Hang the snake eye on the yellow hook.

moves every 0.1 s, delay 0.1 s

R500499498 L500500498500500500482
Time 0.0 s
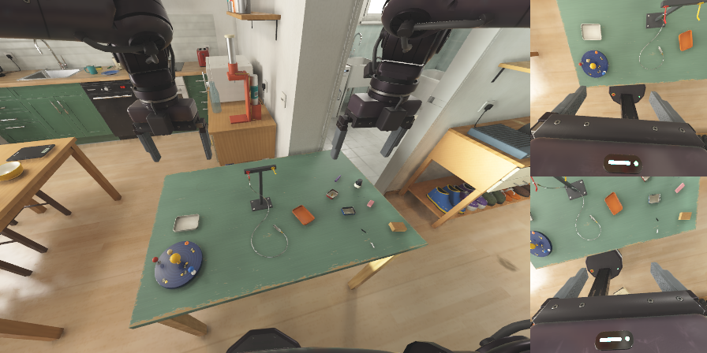C544 R555561331500600500600500506110e592494264 L453565334500600500600500506110e417491265

L501502500501500500500
L503505504502499499463
R499500499 L508512510504498499500
L513520516506498499460
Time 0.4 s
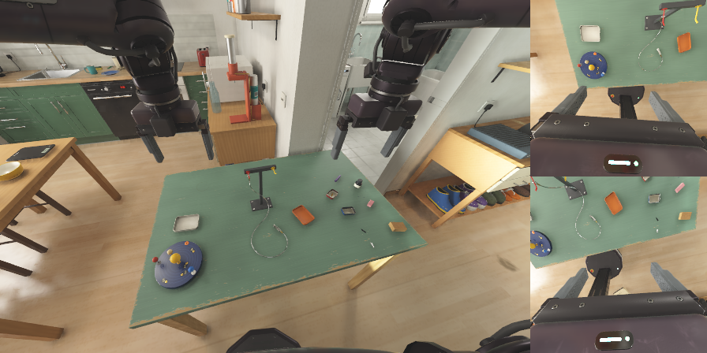C544 R555561331500600500600500506110e592494264 L454567336501600502600499507102e417492266

L518527522508497498460
R500499499 L521532527510496498460e495525529
L523534529511495498470e497529532
L523535530511495497500e500531531
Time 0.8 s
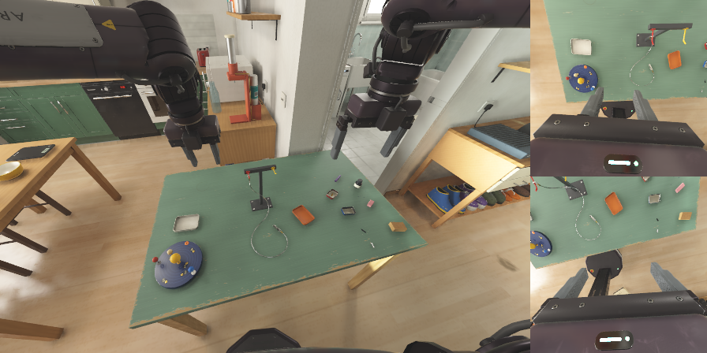C544 R555561331500600500600500506110e592494264 L462579347502599514599496512044e415499275

L523534530511496497500e502533531
L523534530511496498500e505534530
L523534530511496498500e509534527
L523535530511496497500e513531524
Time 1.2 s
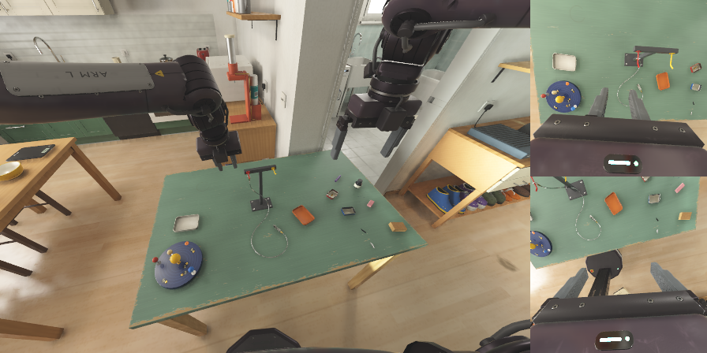C544 R555561330500600500600500506110e593494264 L473595360504595530598490517036e416513287

L521532528511496497500e512530520
L518526523510496498500e511532518
L513520517507497499500e509528514
L508513511505498499500e506520509
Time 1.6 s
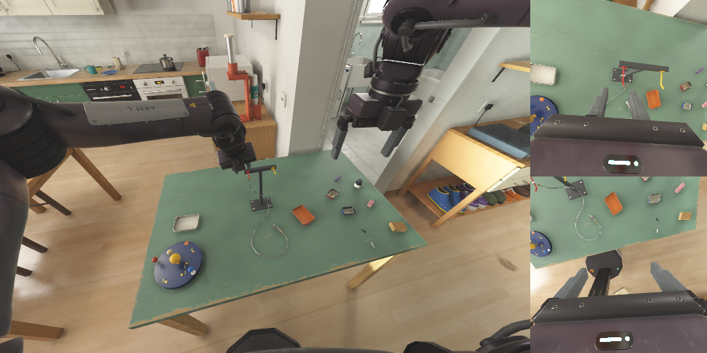C544 R555561330500600500600500506110e592494264 L482608372506590543596484521036e421526296

L504505505e504511505
L501501500
hold
hold
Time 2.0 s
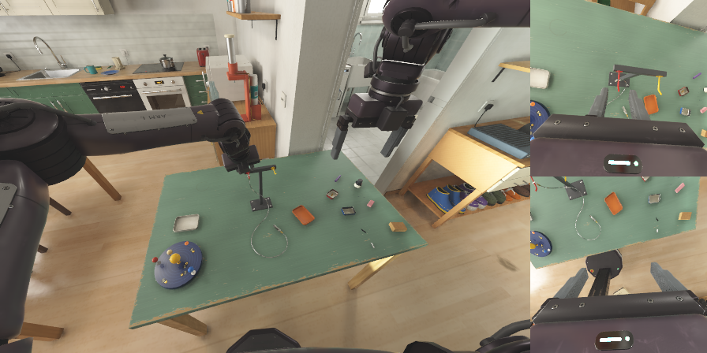C544 R555561330500600500600500506110e592494264 L484611374506589546596483522036e422531299

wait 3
L498499498
hold
hold
L499499498501500500490
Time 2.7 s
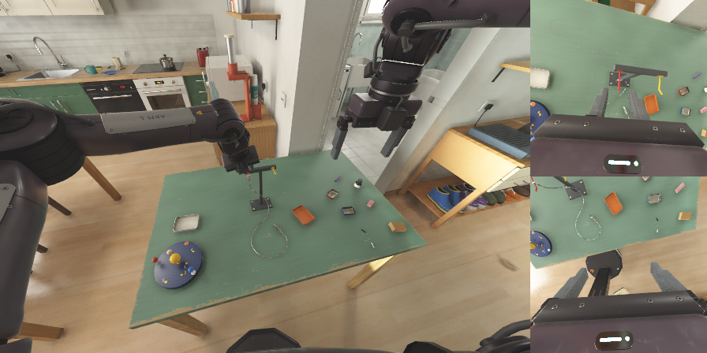C544 R555561330500600500600500506110e592494264 L484611374506589546596483522036e422531298

L500503500
L500508503e504512505
L501515506e505520507
L501520509e505525507
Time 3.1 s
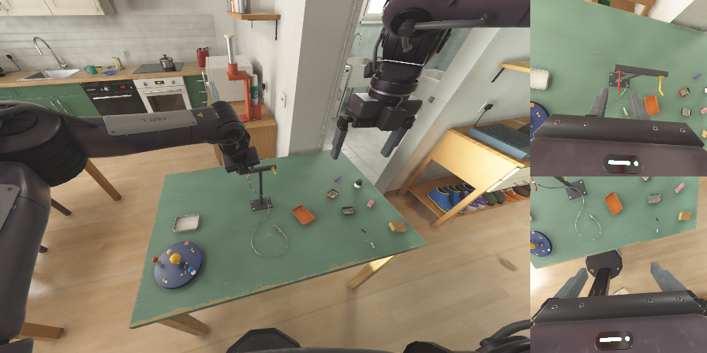C544 R555561330500600500600500506110e592494264 L484613375506588546596483522036e422533299

L501521510e506526507
L501520509e507524506
L500517507e505523504
L500513506
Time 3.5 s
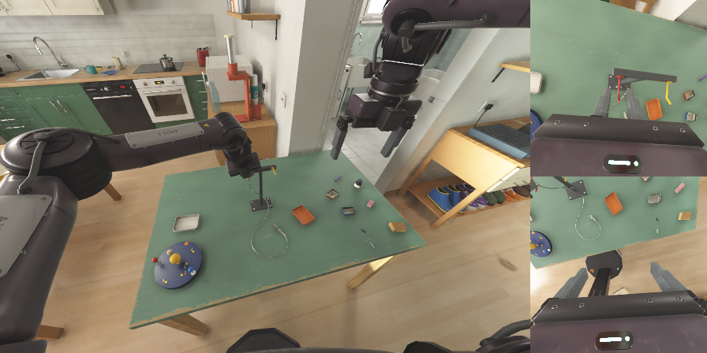C544 R555562330500600500600500506110e592494264 L485622379506589546596483522026e424544302

L500510504
L500507503
L499503501
hold
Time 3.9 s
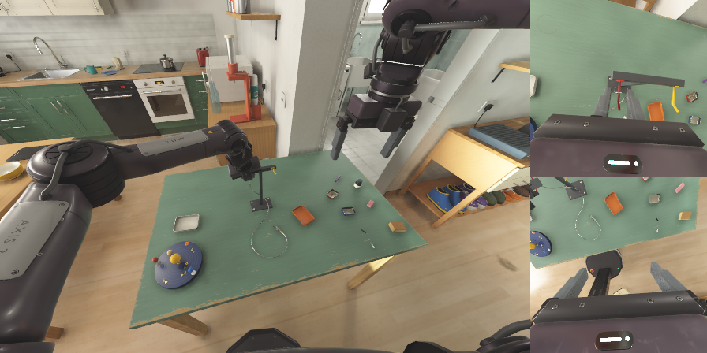C544 R555562330500600500600500506110e593494264 L485627382506588546596483522026e426549303

hold
L499499498500501500474
hold
hold
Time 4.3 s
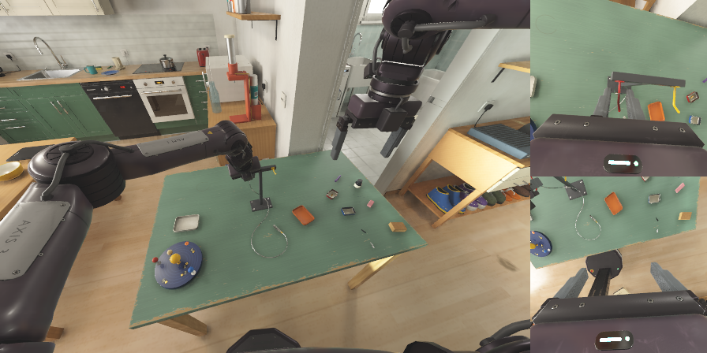C544 R555562330500600500600500506110e593494264 L485628382506588546596483521026e426549303

hold
hold
hold
hold
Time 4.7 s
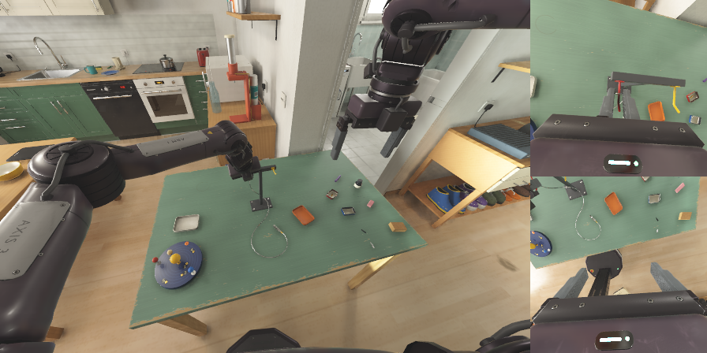C544 R555562330500600500600500506110e593494264 L485628382506589546596483521014e426549302

hold
L500499496500499500500
L501498492
L501497490
L501497490
L501494490
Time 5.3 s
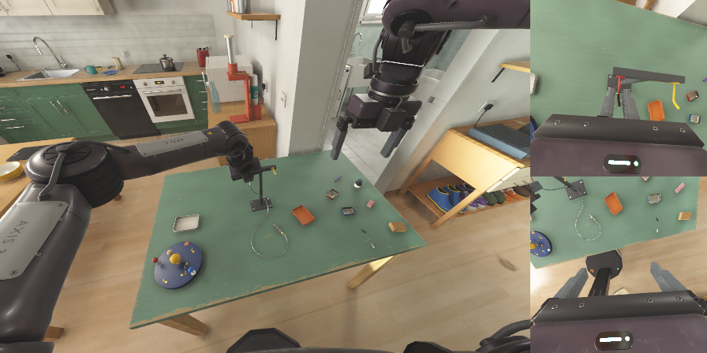C544 R555562330500600500600500506110e593494264 L486627380505589546596483522014e425549302

L501491490
L502489490
L502489490
L504490491500500499500
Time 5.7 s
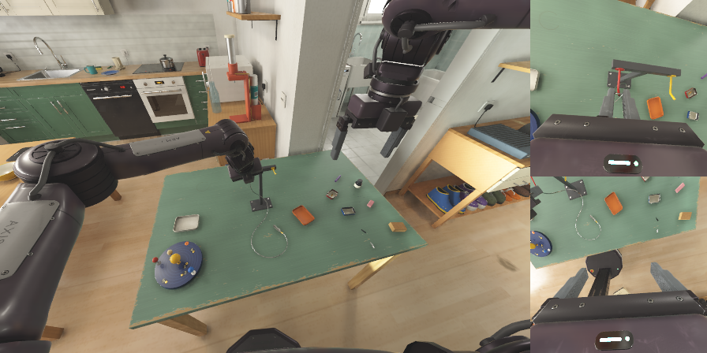C544 R555562330500600500600500506110e593494264 L487624376506588546596483522014e423547302

L509491494499500498500
L520494500497501495500
L531498505495502493500e522512506
L538500507494502491500e530513508
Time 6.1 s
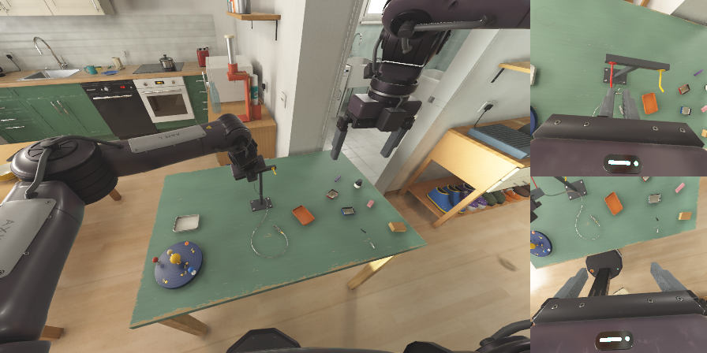C544 R555562330500600500600500506110e593494264 L493620375511590543595478521014e428548303

L540500507494502490500
L537498507495502491500
L532498506495502492500e531511503
L519501505497502495500e525511502
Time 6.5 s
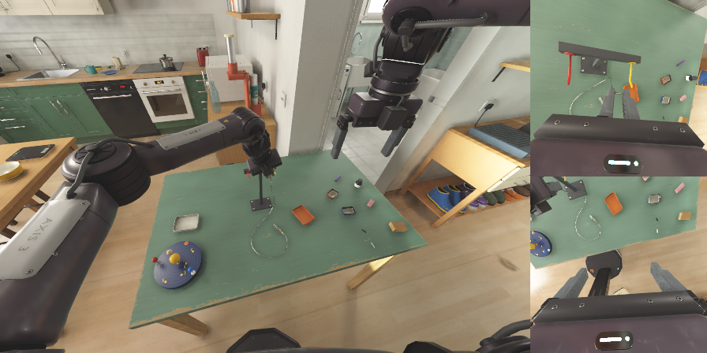C544 R555561330500600500600500506110e592494263 L508620377522591535593469521014e437550304

L505504504
L499502502
hold
hold
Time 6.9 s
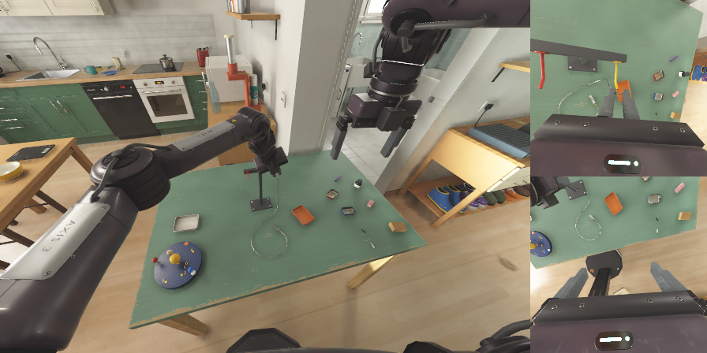C544 R555561330500600500600500506110e592494264 L514622380527591532592466521014e443553304

L499499498
hold
L499501500
L498503502500500499500
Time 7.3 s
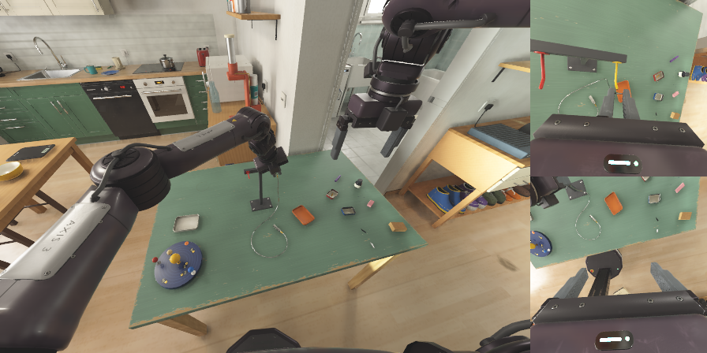C544 R555561330500600500600500506110e592494264 L514622380527591532592466520014e443553304

L497505503
L497506504
L497507504
L497506504
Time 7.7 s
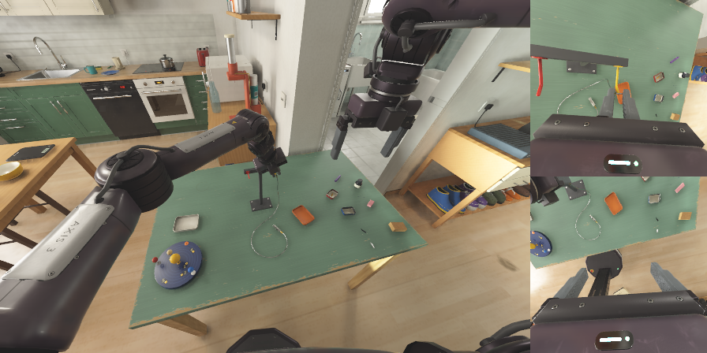C544 R555561330500600500600500506110e592494264 L514624382528591532591465520014e445554304

L498505504500500500500
L498504504
L497502506
L496500507
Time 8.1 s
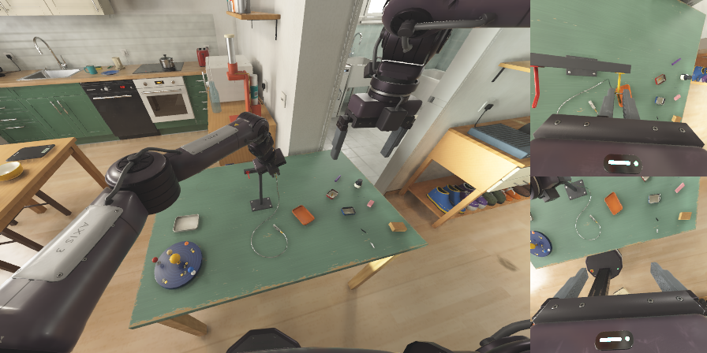C544 R555561330500600500600500506110e592494264 L513627385527591532591465521014e448556304

L496499506
L497500504
hold
L498499499
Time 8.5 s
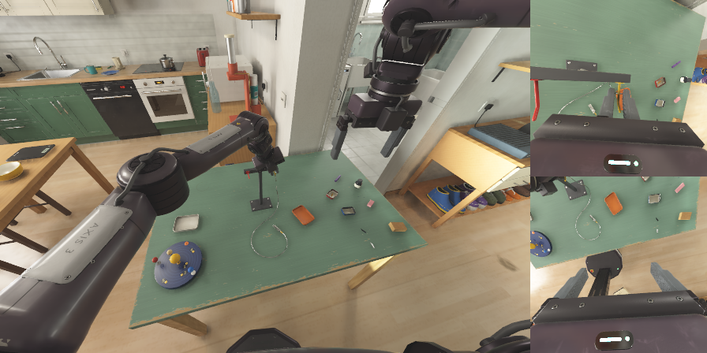C544 R555561330500600500600500506110e592494264 L512627388527591532591465521014e452555304

hold
hold
L499499497
hold
L499500496
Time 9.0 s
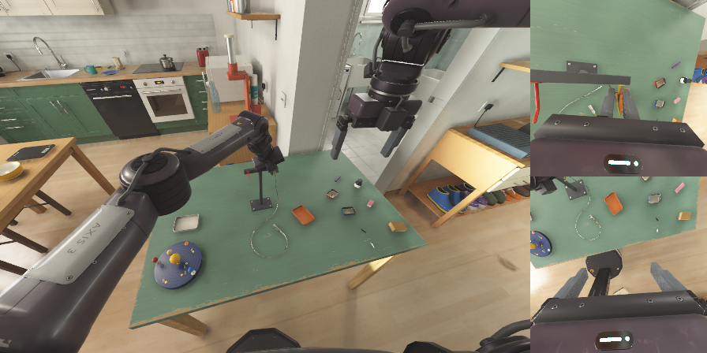C544 R555561330500600500600500506110e592494264 L512627389527591532592465521014e453555304

L499500495
hold
hold
hold
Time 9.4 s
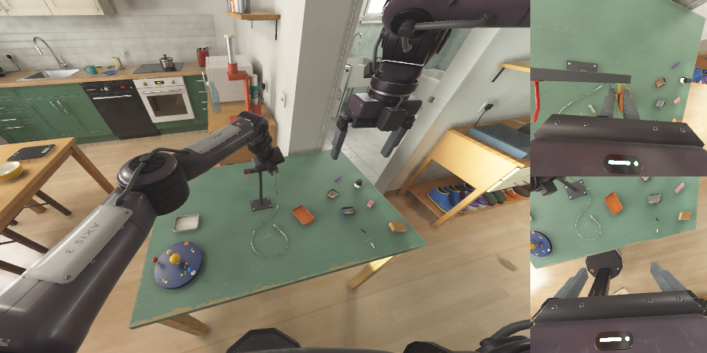C544 R555561330500600500600500506110e592494264 L512627388527591532591465521014e452556304

L499500497500500500520
hold
hold
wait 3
L497496497
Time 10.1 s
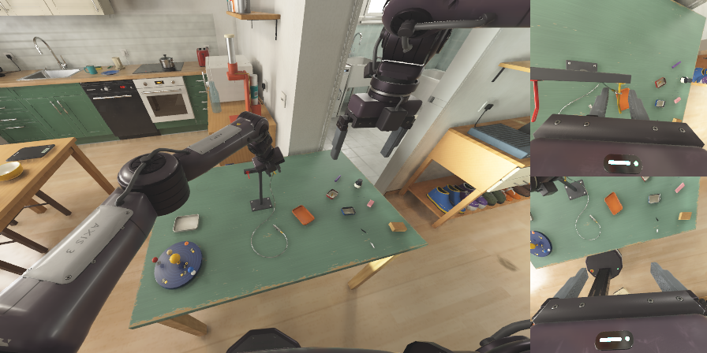C544 R555561330499600500600501506110e592494264 L512628388527591532592465521034e452556304

L496491495
L494483492
L490474489
L489468486
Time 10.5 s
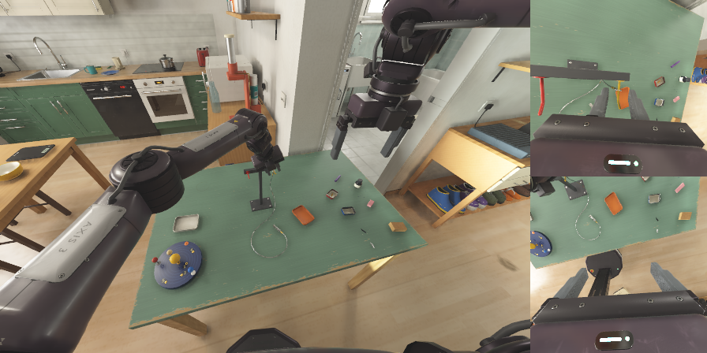C544 R555561330499600500600501506110e592494264 L511624387527591532592465521034e448554304

L489466486
L491472488
L494481492e495487499
L496490495e500493500
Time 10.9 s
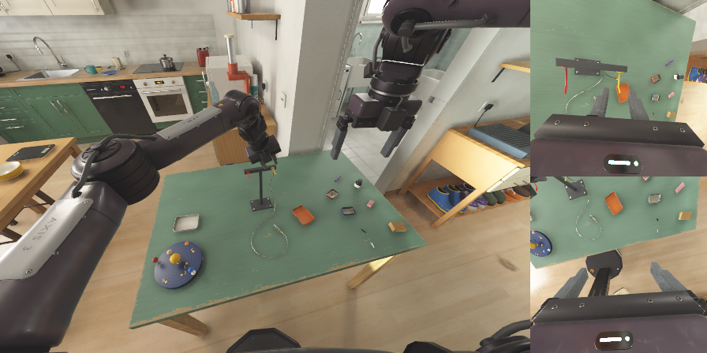C544 R555561330500600500600500506110e592494264 L507610382527591532591465521034e439549304

Le502499500
hold
hold
hold
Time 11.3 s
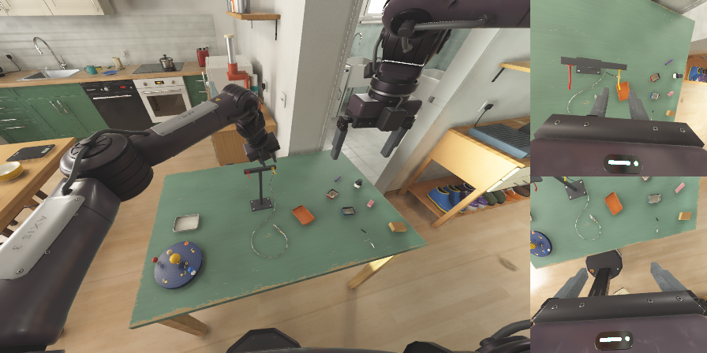C544 R555561330499600500600501506110e592494264 L506608381527591532592465521034e437547304

hold
hold
L499499499
hold
hold
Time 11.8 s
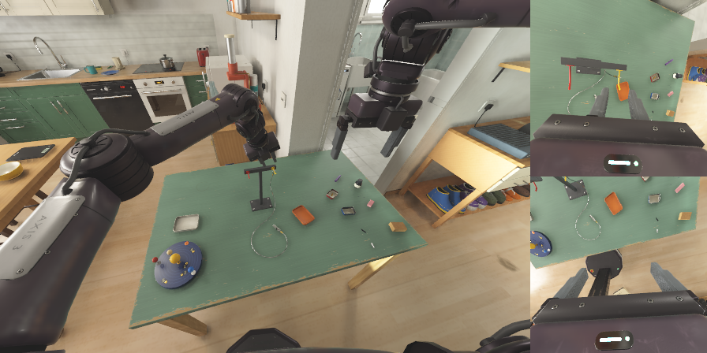C544 R555561330500600500600500506110e592494264 L506608382527591532591465521034e438547304

hold
hold
hold
hold
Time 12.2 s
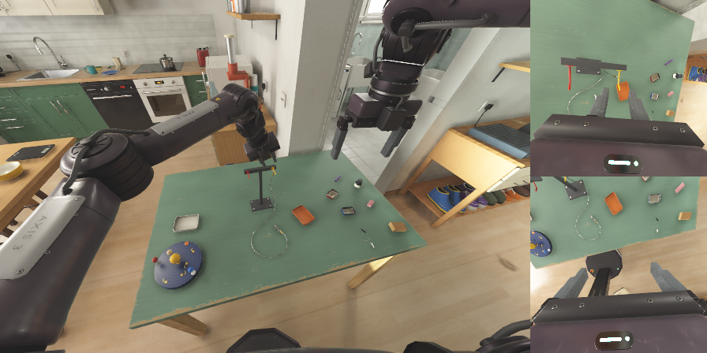C544 R555561330500600500600500506110e592494264 L506608382527591532592465521034e438547304

hold
hold
hold
hold
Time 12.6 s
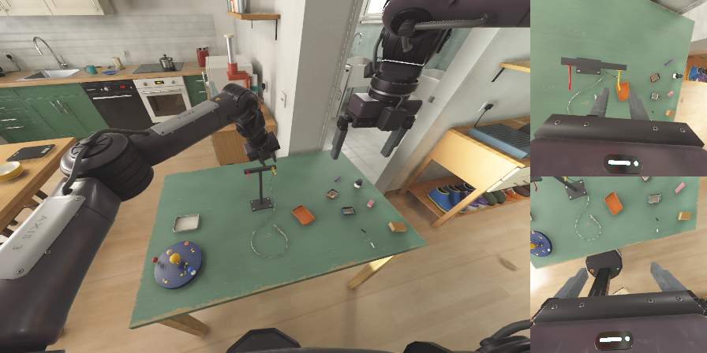C544 R555561330500600500600500506110e592494264 L506608382527591532591465521034e438547304

done
